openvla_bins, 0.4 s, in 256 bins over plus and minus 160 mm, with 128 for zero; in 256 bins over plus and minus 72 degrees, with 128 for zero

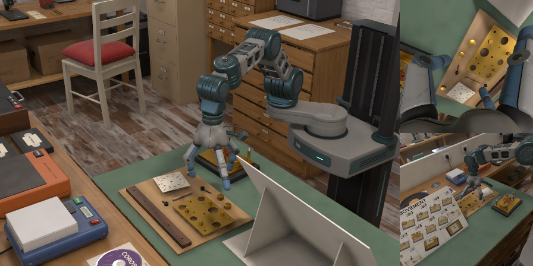R 34 108 1472, -1 89 46, -94 14 -30, 96, tips 0 -57 158, 124 0 138, 0 57 158, -124 0 138. Base. Camera 1725, -1 -88 -47

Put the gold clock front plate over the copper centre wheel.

113 164 85 130 110 116 153 128 128 128 128 128 128 128 128 128 128 128 128 128 128 128
